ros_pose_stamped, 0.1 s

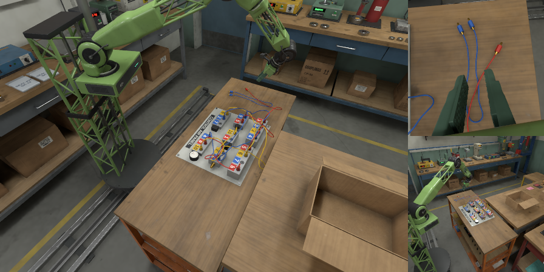R 901 258 150, -47 18 -87, 19 98 9, 26. Base. Camera 768 -945 883, -12 67 -73, 99 17 0
pose: {position: {x: 0.9015, y: 0.2578, z: 0.1502}, orientation: {x: -0.082, y: -0.962, z: -0.070, w: 0.250}}
gripper: {position: 0.0261}
base: {forward: 0.0000, left: 0.0000, turn_left: 0.000}

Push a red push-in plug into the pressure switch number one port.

pose: {position: {x: 0.8984, y: 0.2937, z: 0.1220}, orientation: {x: -0.071, y: -0.936, z: -0.060, w: 0.340}}
